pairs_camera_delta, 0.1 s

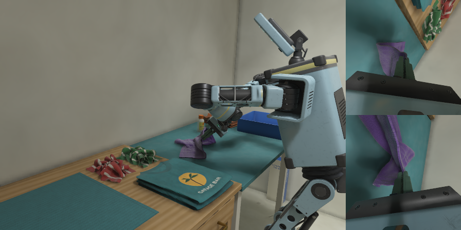R 215 69 1650, -69 64 33, -68 -73 -2, 3. L 166 120 1437, -70 64 31, -68 -73 -3, 3. Base. Camera 1381, 2 -97 -24

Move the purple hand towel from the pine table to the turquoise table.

R: position x=+21 y=+24 z=+1 rotation rx=-0.6 ry=+0.8 rz=-3.2 grip=-1 | L: position x=+21 y=+23 z=+0 rotation rx=-0.4 ry=+0.8 rz=-3.5 grip=-3
